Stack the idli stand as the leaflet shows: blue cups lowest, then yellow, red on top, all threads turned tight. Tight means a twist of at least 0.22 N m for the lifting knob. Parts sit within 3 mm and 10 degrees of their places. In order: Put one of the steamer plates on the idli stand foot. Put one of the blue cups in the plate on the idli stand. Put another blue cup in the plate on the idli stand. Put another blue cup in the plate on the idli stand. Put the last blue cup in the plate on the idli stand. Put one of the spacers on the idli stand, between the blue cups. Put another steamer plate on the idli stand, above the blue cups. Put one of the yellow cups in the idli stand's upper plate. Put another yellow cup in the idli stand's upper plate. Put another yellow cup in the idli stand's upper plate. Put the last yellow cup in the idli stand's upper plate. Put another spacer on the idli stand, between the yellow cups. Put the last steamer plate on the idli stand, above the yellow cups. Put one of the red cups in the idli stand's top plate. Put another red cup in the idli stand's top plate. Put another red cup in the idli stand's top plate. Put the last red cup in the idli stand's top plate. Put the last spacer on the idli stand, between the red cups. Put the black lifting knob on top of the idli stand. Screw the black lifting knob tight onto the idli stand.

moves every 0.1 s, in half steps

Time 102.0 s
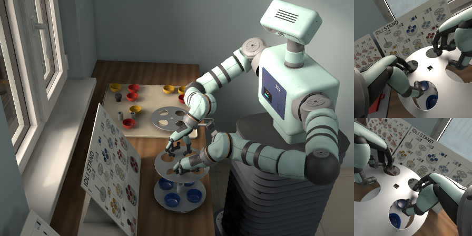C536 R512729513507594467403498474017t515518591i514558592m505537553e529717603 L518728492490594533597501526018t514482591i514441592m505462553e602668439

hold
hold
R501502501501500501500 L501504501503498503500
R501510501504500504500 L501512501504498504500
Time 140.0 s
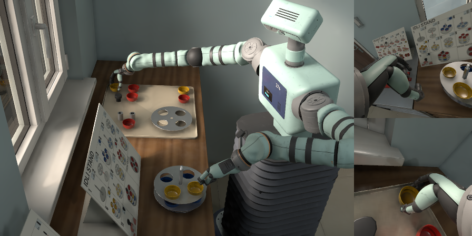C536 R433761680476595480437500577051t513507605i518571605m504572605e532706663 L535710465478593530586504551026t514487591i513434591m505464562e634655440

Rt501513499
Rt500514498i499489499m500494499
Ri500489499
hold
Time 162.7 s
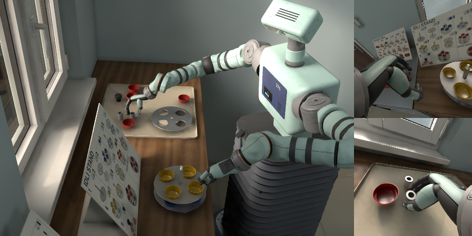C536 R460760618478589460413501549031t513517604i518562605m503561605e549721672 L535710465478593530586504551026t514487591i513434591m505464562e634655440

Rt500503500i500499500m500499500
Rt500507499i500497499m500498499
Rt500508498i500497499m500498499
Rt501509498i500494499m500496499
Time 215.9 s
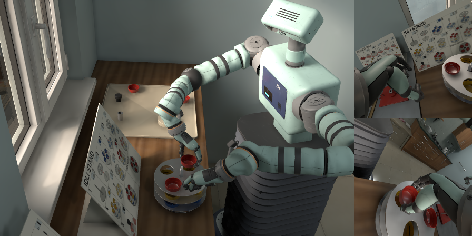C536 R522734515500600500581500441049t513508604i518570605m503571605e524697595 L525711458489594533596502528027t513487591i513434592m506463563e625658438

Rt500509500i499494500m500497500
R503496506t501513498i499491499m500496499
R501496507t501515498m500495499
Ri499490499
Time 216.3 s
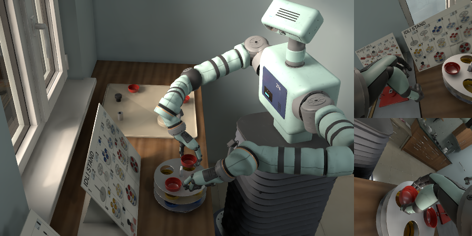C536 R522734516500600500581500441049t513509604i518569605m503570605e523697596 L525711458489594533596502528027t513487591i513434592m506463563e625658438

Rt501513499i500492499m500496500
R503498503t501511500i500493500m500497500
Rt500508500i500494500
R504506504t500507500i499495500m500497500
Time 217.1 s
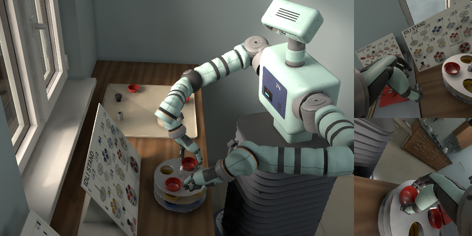C536 R522738516500600500581500441049t513508604i518569605m503570605e524700596 L525711458489594533596502528027t513487591i513434592m506463563e625658438

R501504501t500499500i500501500m500501500
Rt500498500i500502500m500502500
Rt500498500i500502500m500502500
Rt500498500i500503500m500503500
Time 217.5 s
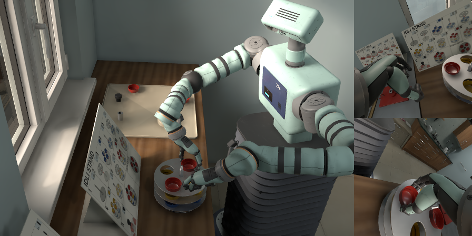C536 R522739516500600500581500441053t513506604i518571605m503572605e524701596 L525711458489594533596502528027t513487591i513434592m506463563e625658438

R501494504t500495500i500505500m500505500
R501482504i500505500
R501466504t500499500i500501500m500501500
R495464520500510500500t500497500i500503500m501503500
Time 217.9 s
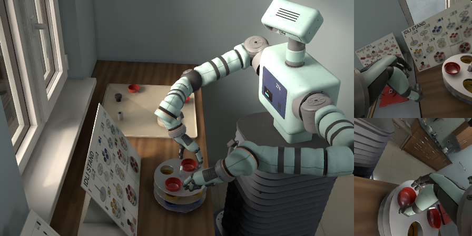C536 R522736516500600500581500441061t513502604i518576605m503577605e524699596 L525711458489594533596502528027t513487591i513434592m506463563e625658438

R486472543500520500500
R477486570500524500500
R468498592501526499500m500501500
R464504602500530497500
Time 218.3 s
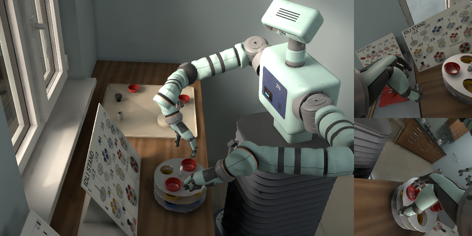C536 R517733530500600500569500428066t513500604i518578605m504579605e519700613 L525711458489594533596502528027t513487591i513434592m506463563e625658438

R464508602499532499500
R464510602500534500500
R464510602501534499500
R463510601501534499500
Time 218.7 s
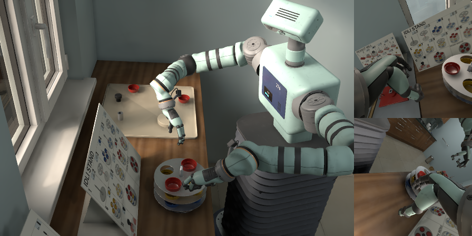C536 R508735551500600499548499412066t513500604i518578605m504579605e521703638 L525711458489594533596502528027t513487591i513434592m506463563e625658438

R461510602501534499500
R463510604501534499500
R464510602500536500500
R464510602500536500500
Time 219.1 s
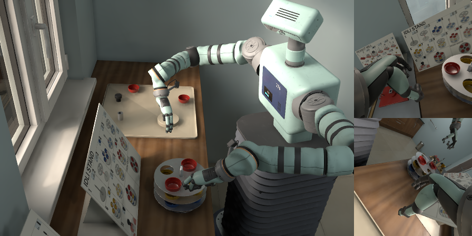C536 R499738573500600499523499403066t513500604i518578605m504579605e528702658 L525711458489594533596502528027t513487591i513434592m506463563e625658438

R463510601503534500500
R463510601503534500500
R464510599500534500500
R464510599500534500500
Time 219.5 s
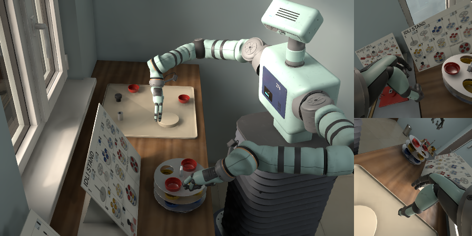C536 R491740593500600500500500400066t513500604i518578605m504579605e537699673 L525710458489594533596502528027t513487591i513434592m506463563e625658438

R466510601500534500500
R464510602500536500500
R463508601501536501500
R464508599503534500500
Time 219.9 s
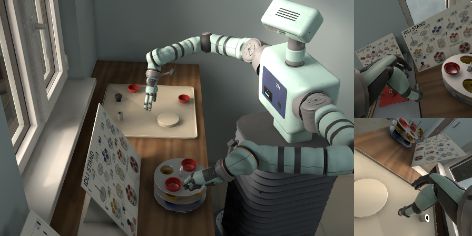C536 R481743618500600499470499405066t513500604i518578605m504579605e545695683 L525710458489594533596502528027t513487591i513434592m506463563e625658438

R464510599503534500500
R464510599501536501500
R464508599501536501500
R464510599500534500500
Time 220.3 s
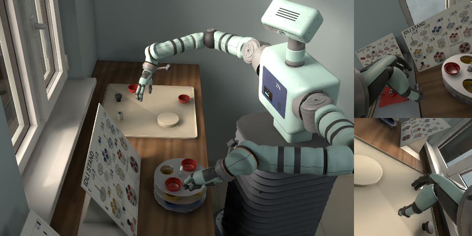C536 R473746640500600500446500416066t513500604i518578605m504579605e550693687 L525710458489594533596502528027t513487591i513434592m506463563e625658438

R464510599500534500500
R464510599501536501500
R464510599501534501500
R464512599501532501500
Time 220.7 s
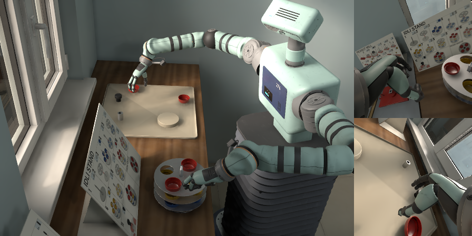C536 R464748662501600499426500433066t513500604i518578605m504579605e551694687 L525710458489594533596502528027t513487591i513434592m506463563e625658438

R465514592503528500500
R472518574503526500500
R481522551501524501500
R490514527503516503500
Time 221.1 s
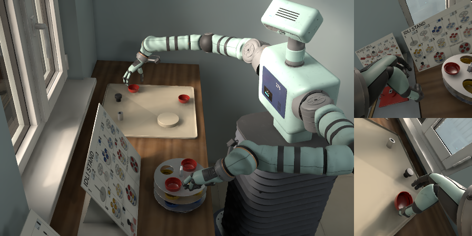C536 R458752677501600499415500448066t513500604i518578605m504579605e547697684 L525710458489594533596502528027t513487591i513434592m506463563e625658438

hold
hold
hold
hold
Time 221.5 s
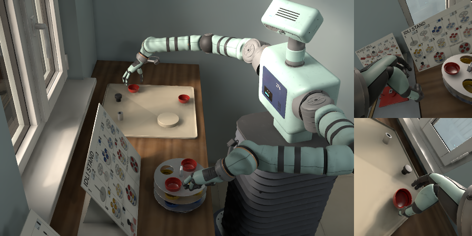C536 R457754680500600500413500452066t513500604i518578605m504579605e547698684 L525710458489594533596502528027t513487591i513434592m506463563e625658438

hold
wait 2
R501496496
hold
hold
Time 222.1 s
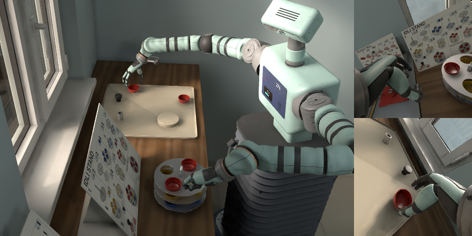C536 R456754679500600500413500451066t513500604i518578605m504579605e547698683 L525710458489594533596502528027t513487591i513434592m506463563e625658438

R501512499
R500526497
R501530499
R501526499t500503500i500497500m500497500
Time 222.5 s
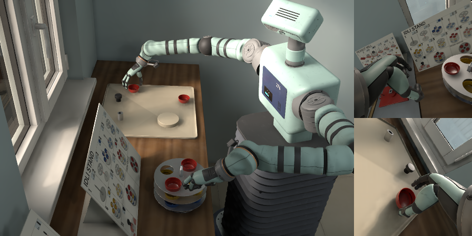C536 R456758679500600500413500451066t513500604i518578605m504579605e546701682 L525710458489594533596502528027t513487591i513434592m506463563e625658438

R503514500t500505500i500495500m500495500
Rt500505500i500495500
R503498500t500505500i500495500m500495500
Rt500505500i500495500m500495500
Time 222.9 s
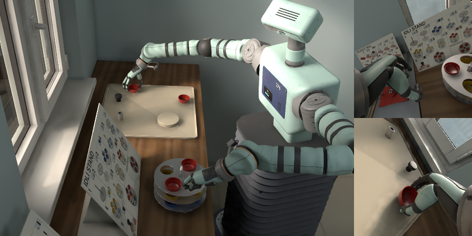C536 R456761679500600500413500451056t513505604i518573605m504574605e546702681 L525710458489594533596502528027t513487591i513434592m506463563e625658438

Rt500501500i500499500m500499500
Rt500506500i500496500m500498500
R503492500t500511500i500494500m500497500
R503488500t501515499i499491499m500495499
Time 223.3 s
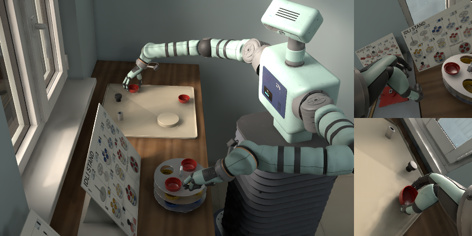C536 R456761679500600500413500451050t513508604i518570605m504572605e546702681 L525710458489594533596502528027t513487591i513434592m506463563e625658438

R503490500499500499500
Rt501514498i499490499m500494499
hold
hold
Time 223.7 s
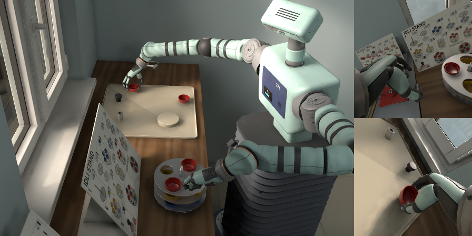C536 R456760679500600499413500451048t513509604i518570605m503571605e546701681 L525710458489594533596502528027t513487591i513434592m506463563e625658438

R503472494t500511499i500492499m500495499
R506448486t500510500i500493500m500496500
R514436463501496501500t500508500i500494500m500497500
R519434438500490500500t500508500i500495500
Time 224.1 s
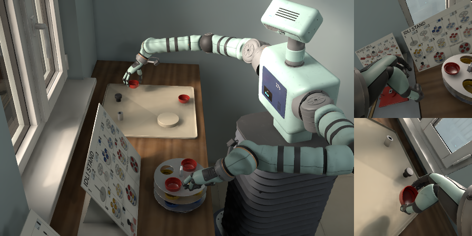C536 R457751675500600500413500451049t513508605i518569605m503571605e548696685 L525710458489594533596502528027t513487591i513434592m506463563e625658438

R525450418499488499500
R526468405500488500500t501512499i500493499m500496499e504472510
R526482399499486501500t501513498i500492499e501482504
R527486398497486500500e496490499
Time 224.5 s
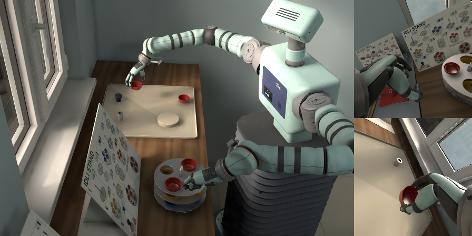C536 R463744655500600501418500443049t513508605i518569605m503570605e551690688 L525710458489594533596502528027t513487591i513434592m506463563e625658438

R529486397499486499500t501512499
R529486397499486499500t500510500i499494500
R526488397497488500500t500508500i499495500m501497500
R526488397497488500500t500507500i499496500
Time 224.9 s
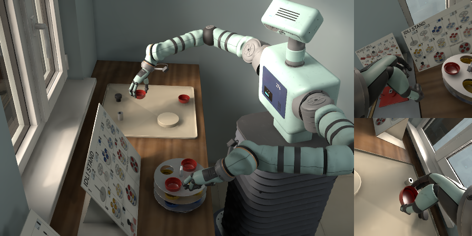C536 R469742633500600500424500435049t512508604i518569605m503571605e548689686 L525710458489594533596502528027t513487591i513434592m506463563e625658438

R527488398499486499500t500508500i500495500
R529486399500486500500t501510500i500494500
R529486399500488500500t501512499i500493499m500496499
R527488401499488499500t501513498i499492499m500495499
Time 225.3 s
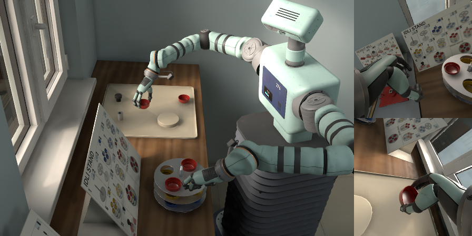C536 R475740610500600501430501428049t513508605i518569605m504571605e541692680 L525710458489594533596502528027t513487591i513434592m506463563e625658438

R527488401497486500500t501514498i499491499
R527488401499486501500
R527488401500488500500t501511500i500493500m500496500
R526486399500488500500t501509500i500494500m500497500
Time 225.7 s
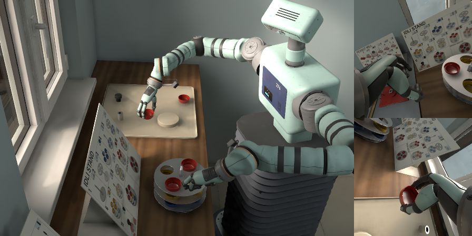C536 R481738588500600500438501422048t513509604i518569605m503571605e533697670 L525710458489594533596502528027t513487591i513434592m506463563e625658438

R527486398499486501500t500508500i500495500
R529488399497486500500t500507500i499496500
R527488401499488499500t500510499i499494499
R527486401500488500500t501512499i499493499m500496499
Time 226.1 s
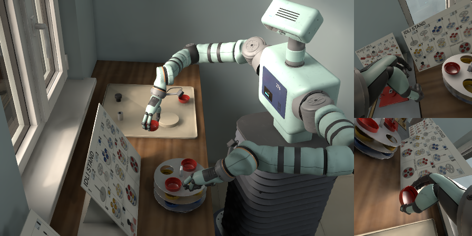C536 R487736566501600500446501416049t513508605i518569605m503571605e525699654 L525711458489594533596502528027t513487591i513434592m506463563e625658438

R527486401499488501500t501514498i500492499m500495499
R526488402499488501500t501513499
R529488402499486501500t500512499m501496500
R529488402499486501500t500510500i500494500m501497500
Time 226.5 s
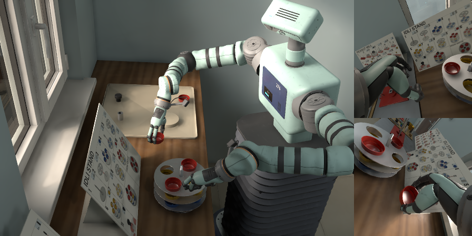C536 R493734543500600500454500411048t513509604i518569605m503571605e519700636 L525711458489594533596502528027t513487591i513434592m506463563e625658438

R526488402497488500500t500508500i499495500
R526488402497488500500t500507500
R527490404499488501500t501509499i499494500
R526492408499490501500t501513498i500492499m500495499
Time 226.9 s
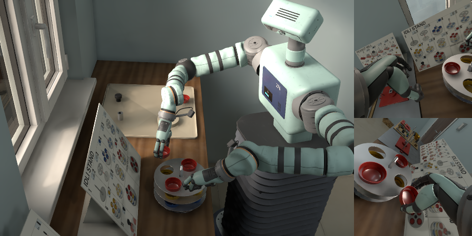C536 R499732521500600500463500407049t512508605i518569605m504571606e519699615 L525711458489594533596502528027t513487591i513434592m506463563e625658438

R522502426499492501500t501514498i500491499
R515510450499492501500
R507506476t501511500i499493500m500496500
Rt501509500i499495500m500497500
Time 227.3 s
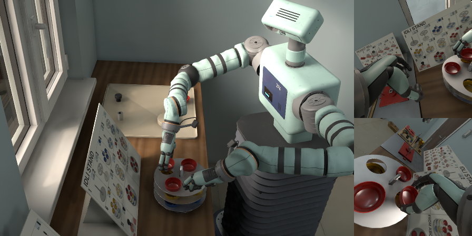C536 R503734509500600500468500405048t513509604i518569605m504571605e521698603 L525711458489594533596502528027t513487591i513434592m506463563e625658438

Rt501507500i499496500m500498500
Rt500506500
Rt500509499i500494499m500496499
Rt500511499i500493499
Rt500513499i500492499
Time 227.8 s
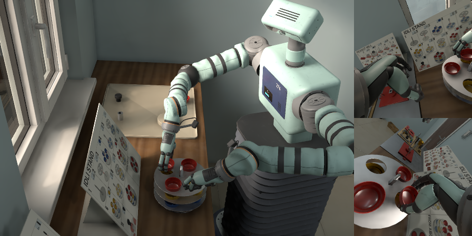C536 R502734509500600500468500405049t513508604i518569605m503570605e521699604 L525711458489594533596502528027t513487591i513434592m506463563e625658438

Ri500493500
Rt500511499i500494500
Rt501510500
R501496504i499494500
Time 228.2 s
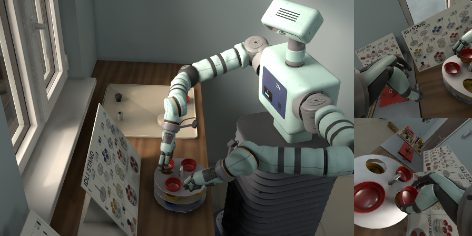C536 R502734509500600500468500405049t512508604i518569605m503571605e521699604 L525711458489594533596502528027t513487591i513434592m506463563e625658438

R501496507t501509500
Rt501511499
Rt501514498i500492499m501495499
Ri500491499
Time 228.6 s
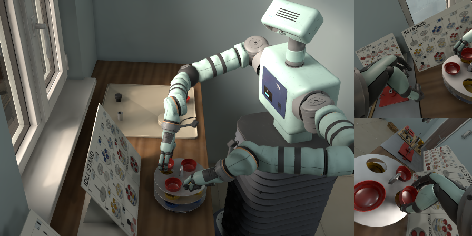C536 R502734510500600500468500405048t513509605i518569606m503571605e521699604 L525711458489594533596502528027t513487591i513434592m506463563e625658438

hold
R503500500t500511499i499493500m500496500
R507510499500500497500t500509500i499494500m500497500
R507516499t500508500i499495500
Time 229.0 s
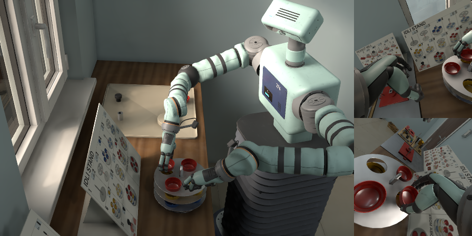C536 R503735509501600500468500405049t513508604i518569606m504571605e521699604 L525711458489594533596502528027t513487591i513434592m506463563e625658438

R503518500t500507500i500495500
R501514501t500504500i500498500m500498500
R501506504t500501500i500499500m500499500
Rt500499500i500501500m500501500
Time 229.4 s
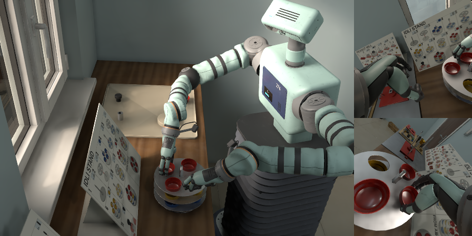C536 R503739509501600500468500405050t513507605i518570606m503571606e522701604 L525711458489594533596502528027t513487591i513434592m506463563e625658438

R503498503t500499500i500502500m500502500
Rt500498500i500503500m500503500
Rt500498500i500503500m500503500
R501488501t500495500i500505500m500505500
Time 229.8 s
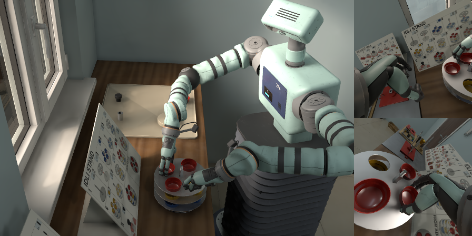C536 R503739509501600500468500405054t513506605i518572606m503574606e522701604 L525711458489594533596502528027t513487591i513434592m506463563e625658438

R501474501
R503466514500498500500t500495500i500505500m500504500
R506468537500496497500
R509478562499496496500
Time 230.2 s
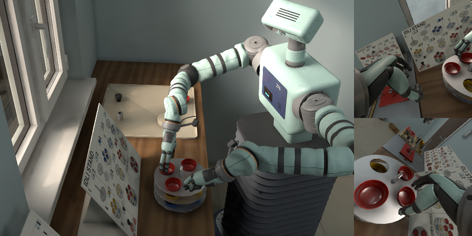C536 R504733512502600500470501405065t513500605i518578606m503578606e520699607 L525711458489594533596502528027t513487591i513434592m506463563e625658438

R511492589499494496500
R512504605500494494500
R515510607501492493500
R517512609500492492500
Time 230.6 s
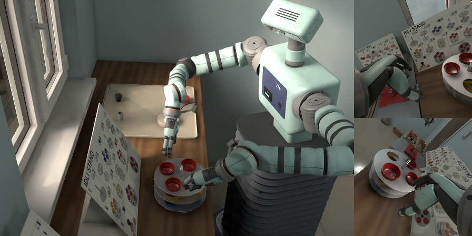C536 R506734533505600499474501403066t513500605i518578606m503578606e519702628 L525710458489594533596502528027t513487591i513434592m506463563e625658438

R517512609500492492500e521516599
R514512609500492492500e528512597
R514512609500492492500e532504596
R515512610500492492500e538498593
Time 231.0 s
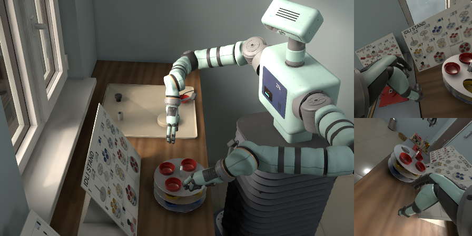C536 R508737556510599499479501402066t513500605i518578606m503578606e525704650 L525711458489594533596502528027t513487591i513434592m506463563e625658438

R515512610501492493500
R515512607501492493500
R515512607500492492500
R517512609500492492500
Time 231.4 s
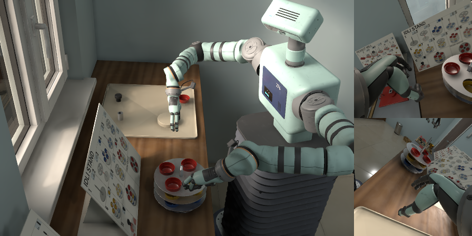C536 R511739576514599499484501401066t513500605i518578606m503578606e535701670 L525710458489594533596502528027t513487591i513434592m506463563e625658438

R517514609499492493500
R514514609499492493500
R514512609501492493500
R514512609501492493500
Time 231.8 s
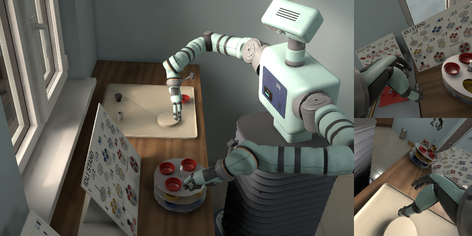C536 R514743603519598499491501400066t513500605i518578606m503578606e548694685 L525710458489594533596502528027t513487591i513434592m506463563e625658438

R515512607500492492500
R515514607500490492500
R514514609501492493500
R515512607500492494500
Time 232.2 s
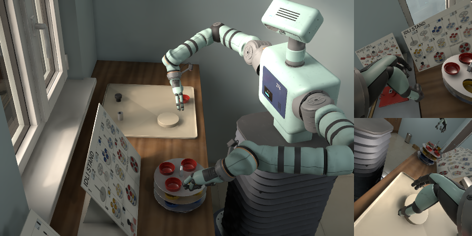C536 R516746623524597500497500400066t513500605i518578606m503578606e559686693 L525710458489594533596502528027t513487591i513434592m506463563e625658438

R515512607500492494500
R515514607501492493500
R515516607501492493500
R515518596500494494500
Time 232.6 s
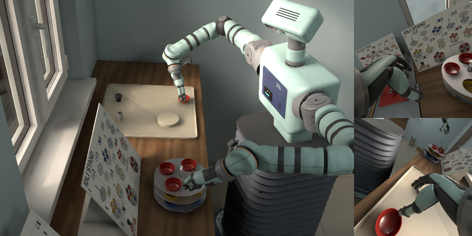C536 R519749649529596501503500400066t513500605i518578606m503578606e565680696 L525710458489594533596502528027t513487591i513434592m506463563e625658438

R513522572500494494500
R509520545
R504510521
R503500506
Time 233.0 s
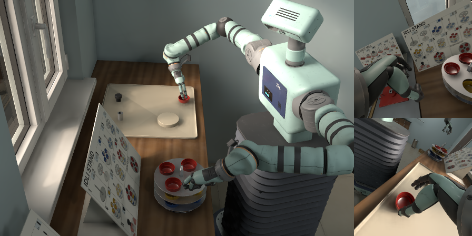C536 R520754660531595501505499400066t513500605i518578606m503578606e567682697 L525710458489594533596502528027t513487591i513434592m506463563e625658438

hold
hold
hold
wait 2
R501498499
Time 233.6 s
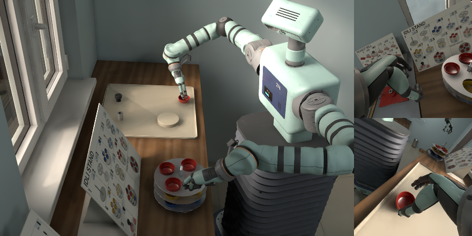C536 R520753660531595501505500400066t513500605i518578606m503578606e567682697 L525710458489594533596502528027t513487591i513434592m506463563e625658438

hold
hold
R501512499500498500500
R501526499
